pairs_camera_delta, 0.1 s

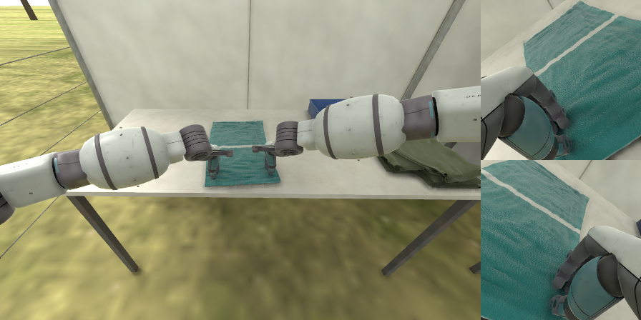R 122 37 795, 0 78 63, 0 -63 78, 11, tips 21 42 153, 30 73 154, 6 74 154. L -106 52 781, 0 78 63, 0 63 -78, 11, tips 21 -42 153, 30 -73 154, 6 -74 154. Base. Head 0 39. Camera 555, 0 -78 -63

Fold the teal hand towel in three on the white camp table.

R: position x=+0 y=+1 z=+1 grip=+1 thumb thumb_x=+0 thumb_y=+0 thumb_z=+0 index index_x=+0 index_y=+0 index_z=+0 middle middle_x=+0 middle_y=+0 middle_z=+0 | L: position x=+0 y=+1 z=+1 grip=+1 thumb thumb_x=+0 thumb_y=+1 thumb_z=+0 index index_x=+0 index_y=-1 index_z=+0 middle middle_x=+0 middle_y=+0 middle_z=+0 | base forward=+0 left=+0 turn_left=+0.0
